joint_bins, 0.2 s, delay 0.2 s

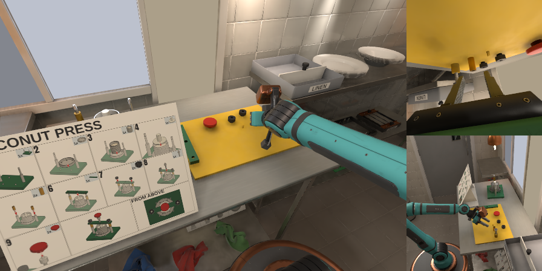R joints -2 -30 133 -40 30 50, 518 -52 81, 78 -29 -56, 35 94 0, 44. Base. Camera 4 398 533, 70 -30 -64, -39 -92 1

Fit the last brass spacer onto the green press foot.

128 128 128 128 128 128 102 128 128 128
